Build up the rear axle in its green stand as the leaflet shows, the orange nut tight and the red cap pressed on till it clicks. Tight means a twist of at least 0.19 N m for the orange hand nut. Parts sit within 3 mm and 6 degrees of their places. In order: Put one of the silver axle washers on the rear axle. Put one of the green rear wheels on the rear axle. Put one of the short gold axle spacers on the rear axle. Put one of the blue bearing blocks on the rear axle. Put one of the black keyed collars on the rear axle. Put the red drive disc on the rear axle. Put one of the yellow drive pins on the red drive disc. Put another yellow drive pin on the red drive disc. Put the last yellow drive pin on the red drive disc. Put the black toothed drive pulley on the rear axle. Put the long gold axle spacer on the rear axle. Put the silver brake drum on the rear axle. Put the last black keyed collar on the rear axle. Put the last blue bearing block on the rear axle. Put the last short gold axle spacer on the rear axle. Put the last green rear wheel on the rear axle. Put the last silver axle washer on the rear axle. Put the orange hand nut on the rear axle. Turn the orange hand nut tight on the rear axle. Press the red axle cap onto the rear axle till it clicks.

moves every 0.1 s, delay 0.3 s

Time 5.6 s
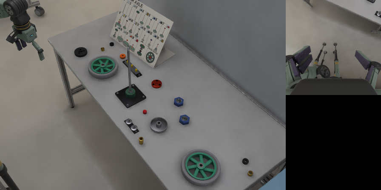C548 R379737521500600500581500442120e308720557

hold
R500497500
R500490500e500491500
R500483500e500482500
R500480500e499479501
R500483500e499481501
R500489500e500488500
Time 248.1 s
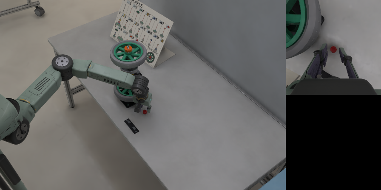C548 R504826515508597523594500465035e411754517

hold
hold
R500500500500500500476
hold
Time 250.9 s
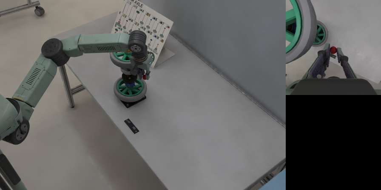C548 R504760515512597521588499453020e410726511

R484461524500504501500
R478470533500504500500
R475483539501504500500
R473494542501504500500
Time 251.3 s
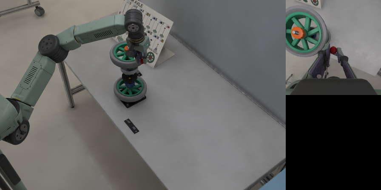C548 R500739520512597520586500448020e410717506

R473502540500503500500
R478509532500502500500
R486511522
R493507511501501500500
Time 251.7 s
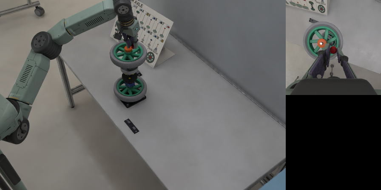C548 R489733537514597520582500443020e403714507

hold
hold
hold
R500506499
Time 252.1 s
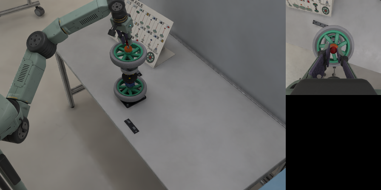C548 R484736545514597520581500442020e396716511

R500511499
R500511500
R501509500
R501509500
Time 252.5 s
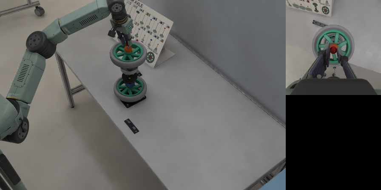C548 R484739544514597520581500442020e395717512

R500509500
R500509500
hold
hold
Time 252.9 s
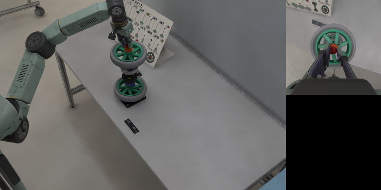C548 R484741544515597521581500442020e395718513

R500503501
R500499501
R501498501499500501500
R500498500
hold
